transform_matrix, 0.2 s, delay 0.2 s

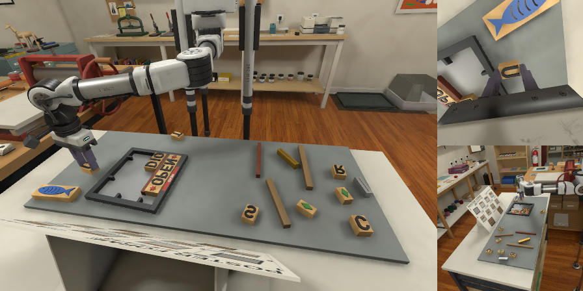R 763 -291 67, 0 0 -100, -22 -98 0, 41. Base. Camera 1160 203 469, -79 -16 -59, -17 98 -4
matrix: 0.976 -0.216 0.000 0.763 -0.216 -0.976 0.000 -0.291 0.000 0.001 -1.000 0.067; gripper: 0.041
base: 0.000 0.000 0.000

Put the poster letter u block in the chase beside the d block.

matrix: 0.963 0.269 0.003 0.759 0.269 -0.963 -0.001 -0.265 0.003 0.002 -1.000 0.110; gripper: 0.033
